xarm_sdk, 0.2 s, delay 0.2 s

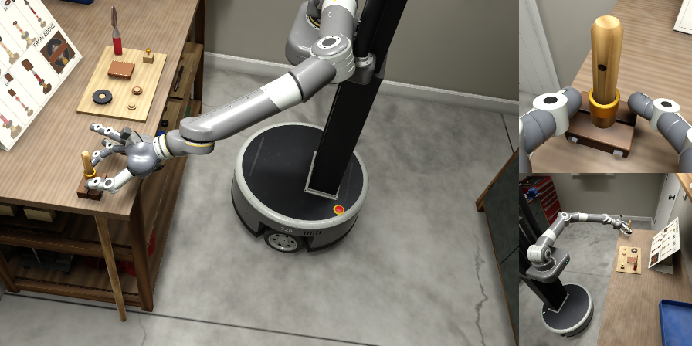R 507 761 915, 83 37 -42, 40 -91 -1, 42, tips 0 -34 176, 30 124 157, 0 31 178, -30 121 160. Base. Camera 30 1438 1914, 7 -63 -77, -96 -25 12
arm.set_servo_cartesian([507.3, 761.4, 914.6, -178.1, -64.9, 22.1])
arm.set_gripper_position(236)
arm.move_thumb(0.0, -34.2, 176.2)
arm.move_index(30.3, 124.3, 157.2)
arm.move_middle(0.0, 31.4, 178.1)
arm.move_ring(-30.3, 121.2, 160.2)
base.move(0.0, 0.0, 0.0)

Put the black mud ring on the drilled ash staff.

arm.set_servo_cartesian([504.7, 759.5, 974.8, -178.0, -64.9, 22.1])
arm.set_gripper_position(381)
arm.move_thumb(0.0, -47.2, 176.2)
arm.move_middle(0.0, 43.8, 178.1)
arm.move_ring(-30.3, 125.4, 156.3)
base.move(0.2, 0.0, 0.0)
